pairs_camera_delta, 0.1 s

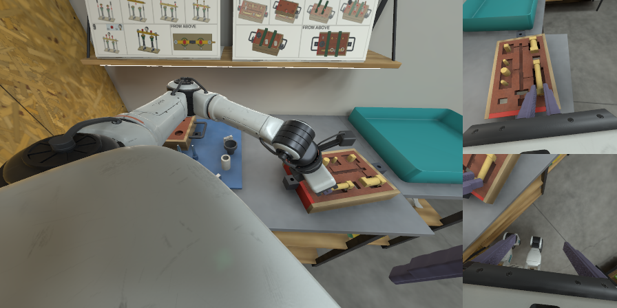R 303 226 199, 0 70 72, 61 57 -55, 128. L 276 97 461, 61 48 63, 16 70 -69, 19. Base. Head 52 46. Camera 467, 0 -70 -71

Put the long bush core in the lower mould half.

R: position x=+0 y=+0 z=+0 | L: position x=+0 y=+3 z=+3 rotation rx=+0.0 ry=+0.0 rz=-0.1 grip=-19 | base forward=+0 left=+0 turn_left=+0.0
